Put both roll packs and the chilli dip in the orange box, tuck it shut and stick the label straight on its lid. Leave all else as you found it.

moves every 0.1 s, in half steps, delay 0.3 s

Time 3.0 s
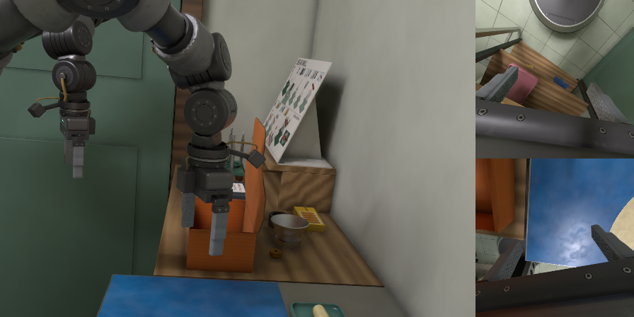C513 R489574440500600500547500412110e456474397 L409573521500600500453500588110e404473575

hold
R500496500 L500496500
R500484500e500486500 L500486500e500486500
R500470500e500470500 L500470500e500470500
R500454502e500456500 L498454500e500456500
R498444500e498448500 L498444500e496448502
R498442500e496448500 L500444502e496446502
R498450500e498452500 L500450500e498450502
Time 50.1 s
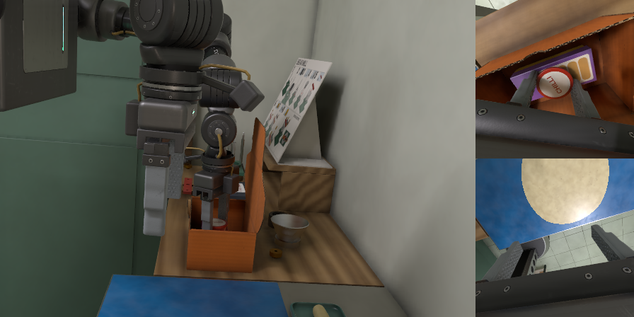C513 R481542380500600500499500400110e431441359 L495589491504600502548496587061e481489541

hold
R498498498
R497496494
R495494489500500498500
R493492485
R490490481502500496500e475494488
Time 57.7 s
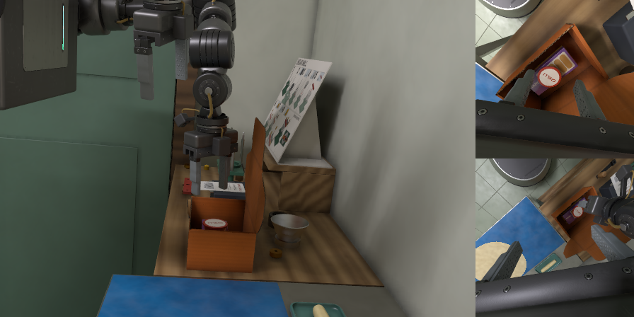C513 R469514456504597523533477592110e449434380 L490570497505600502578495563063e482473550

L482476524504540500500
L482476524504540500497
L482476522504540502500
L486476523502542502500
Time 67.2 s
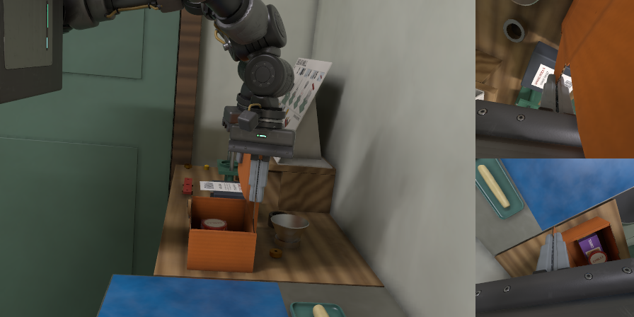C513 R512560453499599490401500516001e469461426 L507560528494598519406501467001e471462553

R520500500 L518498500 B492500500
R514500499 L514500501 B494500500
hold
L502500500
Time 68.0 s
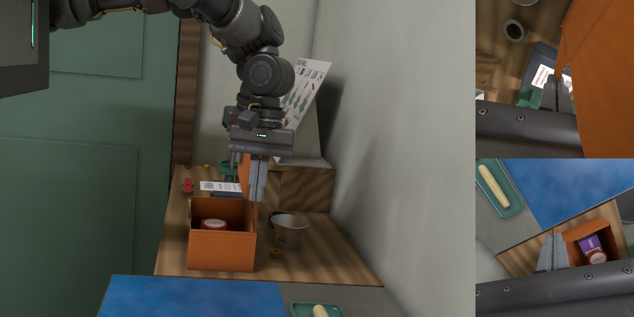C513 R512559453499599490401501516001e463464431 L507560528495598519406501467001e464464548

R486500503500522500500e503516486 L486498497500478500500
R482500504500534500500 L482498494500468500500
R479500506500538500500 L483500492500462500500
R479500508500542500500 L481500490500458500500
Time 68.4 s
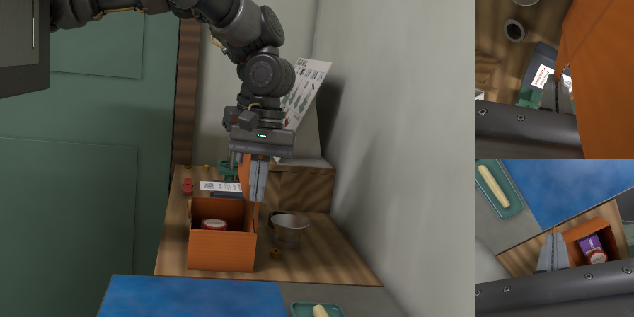C513 R512559453499599490402501518001e463464431 L506560528494598518406501466001e464464548

R479500510500542500500 L481500488500458500500
R479500512500542500500e500500496 L481498486500458500500
R481500512500542500500 L483498486500458500500
R481500514500542500500 L485500485500460500500
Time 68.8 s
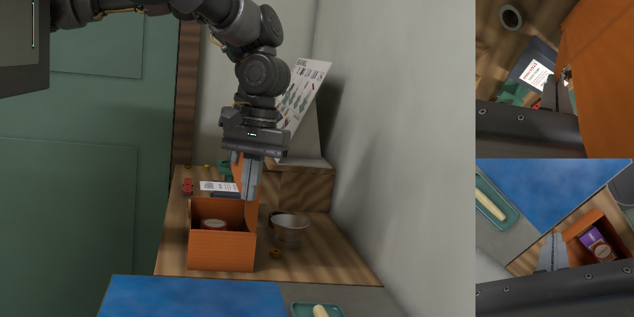C513 R508560455496599491411501545001e464467428 L503561526490598516419501441001e465466550

R483500514500542500500 L486500483498460500500
R482500516500542500500 L488500483498458500500e502504504
R484500517500542498500 L490500481500458500500e500500504
R486500519500542498500e500502496 L490500481500460500500e499502506
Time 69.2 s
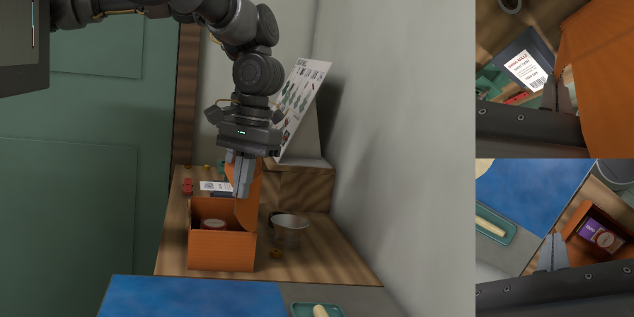C513 R504560457494599492425501566001e464467427 L500560524487598513436502423001e466468551

R486500519502542498500e498494498 L490500481498460498500e503508508
R488500521502542498500e498490500 L490500481498460498500e501502508
R488502521502542498500e500498496 L492500479498458498500e499498506
R490502521502540496500 L492500479498460496500e501500512
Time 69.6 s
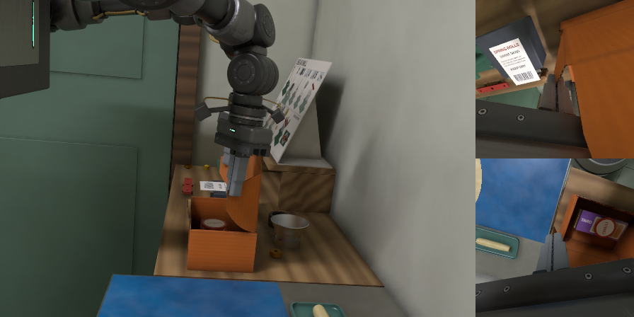C513 R501560461492600494450501586001e464468426 L498561520484598508463501407001e466469553

R490504521503540492500 L494502477499460494500e502508518
R486508519503538488500 L490506479499462488500e503510530
R484512519504534482500 L488510483498466482500e503508536
R481518512504524474500 L483516486498476474500
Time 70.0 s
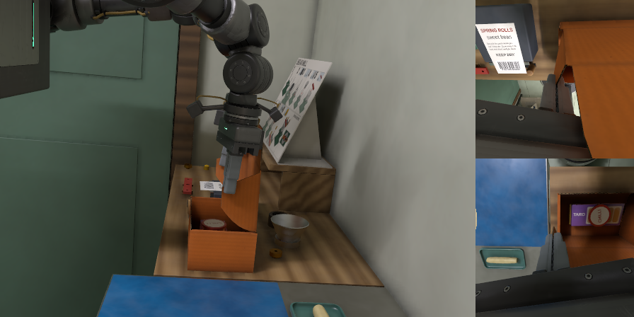C513 R499560465493600498476500597001e464469424 L496561516485599503490501401001e466469556

R477522506505514466500 L481520492499486468500
R476526502505506462500 L478524494501496464500
R476530498504500460500 L476528498501500462500
R478532498502498460500 L478530498502502460500
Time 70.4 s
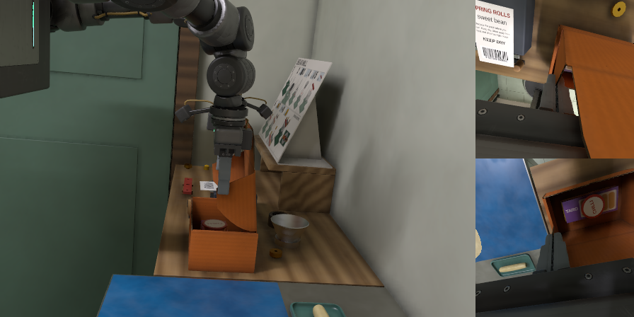C513 R497562468504600500495500600001e464470419 L494563513496600500510500400001e466470561

R482534498502496458500 L480532500504504460500
R484534497500496458500e502548498 L484534501506504460500
R486536497500496460500e503554508 L486534501506504460500
R490536497499496462500e504550520 L488534501505504462500
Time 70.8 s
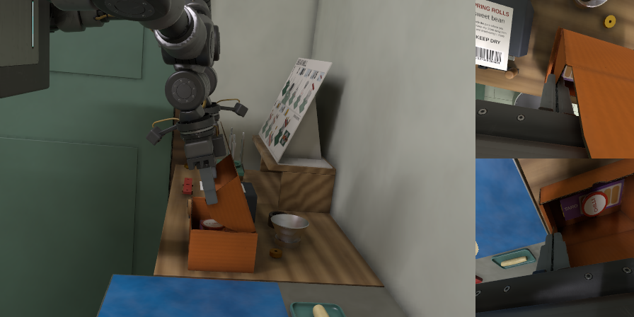C513 R492568467534594503497498600001e463476411 L490569512526596501511498401001e467473564

R492530497499496466500e504542526 L492530501505504466500
R496520500498498476500e504536522 L494522501504504476500
Re503520512
R502494500497500508500 L500496502501502508500
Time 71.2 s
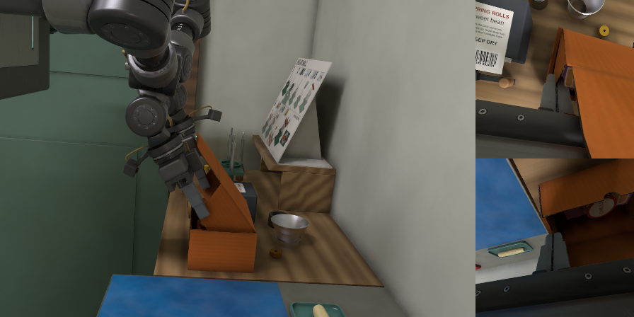C513 R489574467556583504494498600001e464484413 L487574512549587504509499400001e467478557

R504482500498500522500 L504484500500502522500
R506476501498500526500 L504480500498500526500
R506480503498500522500 L504482500498500524500
R504488502499500514500
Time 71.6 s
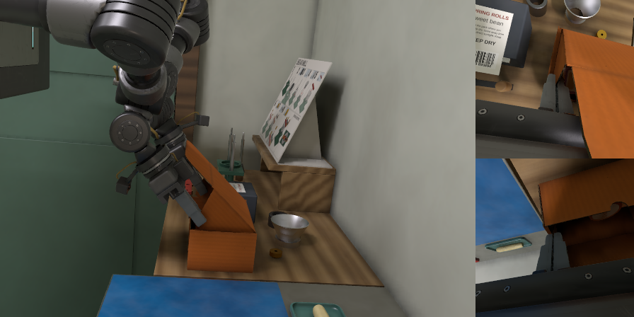C513 R489577467563577505493500600001e464488415 L487577513556583504508500400001e467481552

R502496500499500506515 L502496500499502506515
hold
hold
hold
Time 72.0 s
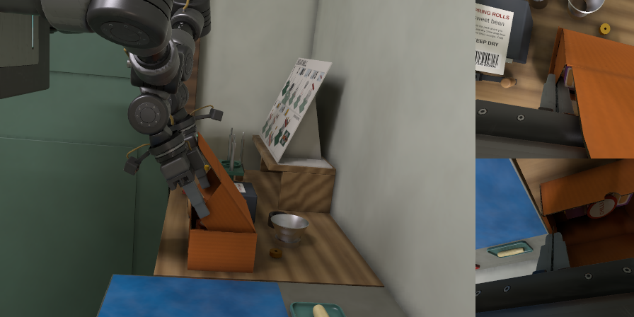C513 R490573467551586504493499600001e463482411 L487573513544590504508500400001e467476559

R500498500
hold
hold
hold
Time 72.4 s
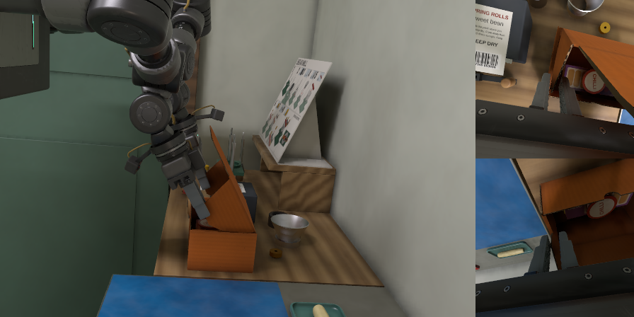C513 R490573467550586504493500600016e463482411 L488573513543590503507500400016e467476560

R488490499 L484484499
R476480498 L470468497e497468490
R464468499 L458454496e494448481
R460462502e502456520 L460452502498500502497e489434487
R461452514500496500500e501432538 L474446520495504506497e488432527
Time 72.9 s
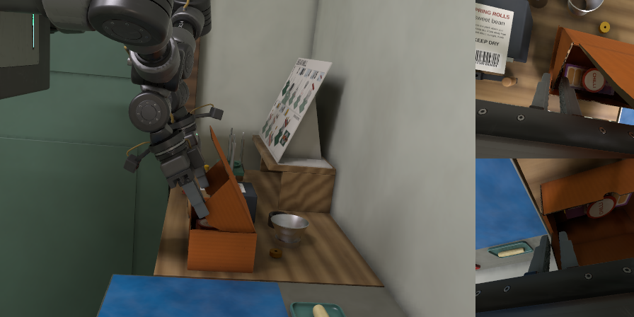C513 R489572467550586504493500600016e463482412 L486572513543590503507500400016e467476560

R463446527500492500503e498422548 L497444538491506511500e487442581
R468440541498490500500e495426550 L529450553484510517496
R469436551498488502507e489422553 L559458554482512518494
R471432556500486500500e486424549 L587470542482512520500
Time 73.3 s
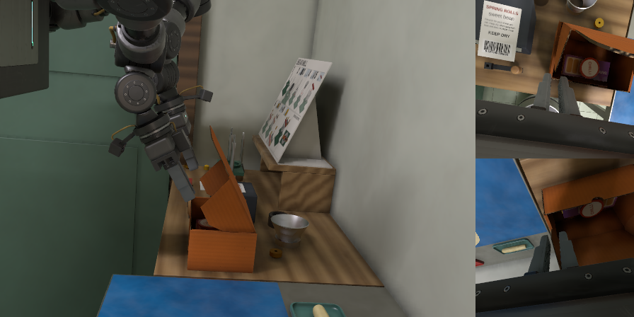C513 R480562468551586506491499600016e463469418 L480560515540591500505498400013e465462563

R475432554500486500508 L597484521484512519495
R481432551502484498500 L601504495486512519500
R489432549502484498510 L597524473486512519500
R506436545502482496500 L587542452486510521500
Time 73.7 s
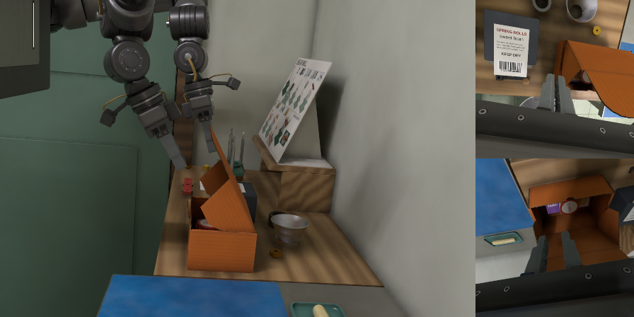C513 R475551478550586509483500599030e462458425 L492554523529595488499488401000e462460583

R523440538501482492507 L574556440488510519500
R541440534501480486500 L558562433490510517500
R550440529502480480500 L546562434491508513500
R548444526504484478500 L536556439491506509500
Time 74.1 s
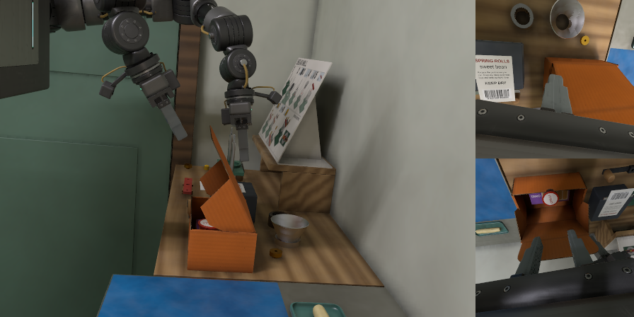C513 R474538487551585515472499596047e458448429 L510559518515596477494478403000e464468581

R540454522504488478500e493486493 L526550452493504507500
R532472519501492484500 L513544467
R529486513501494488500 L502540478500502502500
R523504508 L497534486
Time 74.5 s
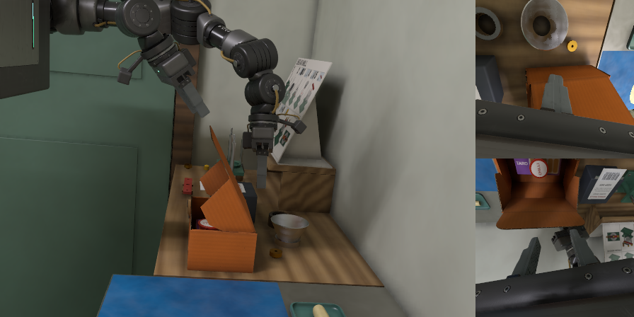C513 R483527493559578523461502592048e457444426 L519571506504596471490471405000e467480562

R522514502 L497526490500500500500
R514512499 L497516494
R506506499
hold
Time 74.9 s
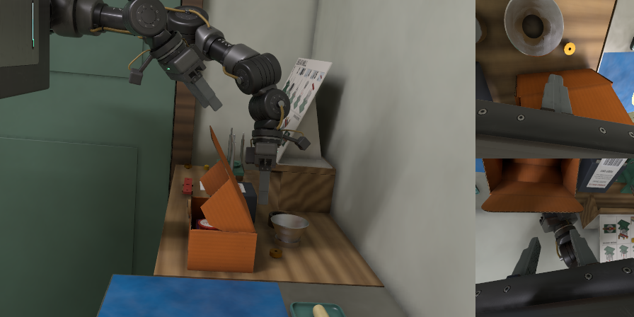C513 R489525495563573526458504591048e457444425 L520578502502595470490470405000e467487553

hold
L500500500
hold
hold
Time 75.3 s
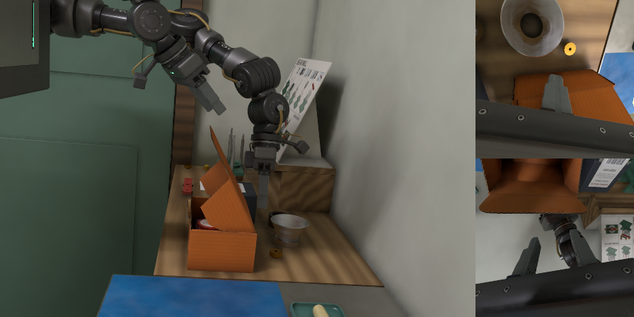C513 R490527495563573526458504591048e457446425 L520579501502595470490470405000e467489553

R506516501500498498500 L496510496
R508532501 L495520493
R502546500500498498500 L493528491
R490544499500498498500 L493526491
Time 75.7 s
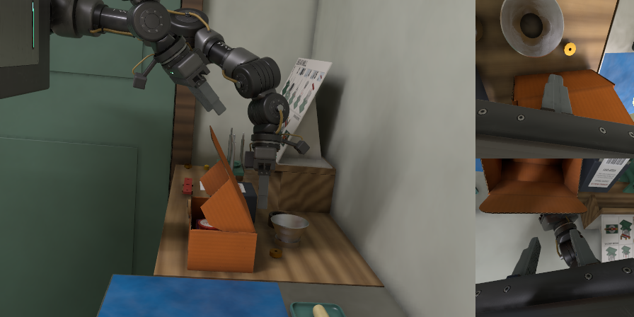C513 R490527495563573526458504591048e457446425 L520580501502595470490470405000e467489552

R474540498 L489518493498500500500
R464534497 L484510495
R460534498 L486504499
R462536499 L490502499
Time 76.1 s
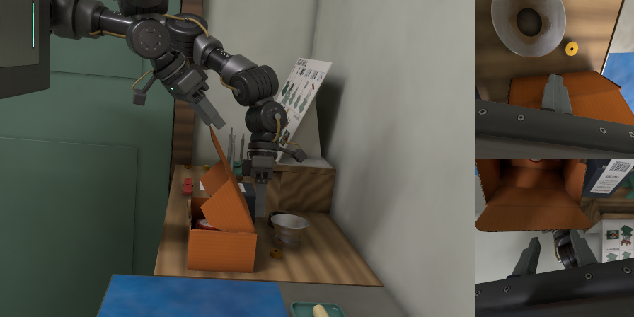C513 R490535495564572527457505590048e460453425 L518585499502595470490470405000e466492551

R464536497
R468538497e505516535
R472542497e505520537
R476546498
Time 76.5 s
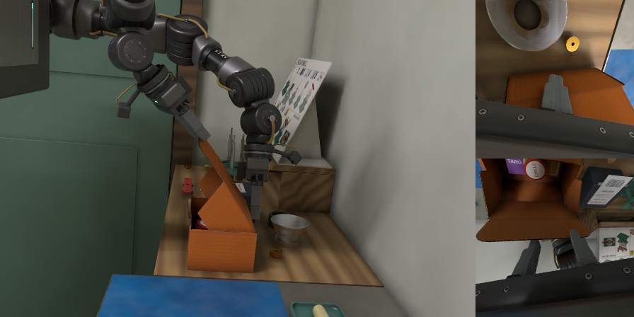C513 R482541494564572527457505590048e461456429 L516585499503595469490470405000e467493553

R488550497
R504552498 L498500500500502500500
R520554498
R524554500
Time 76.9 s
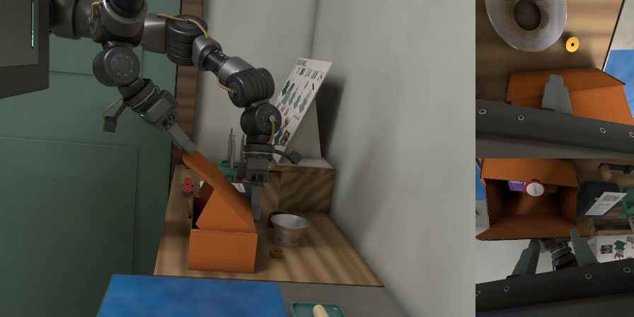C513 R476549494564572527456505590049e462460436 L516585499503595469490470405000e467493553

R522550500500502502500
R520546502499500506500
R518546502499500510500
R516548501499500512500
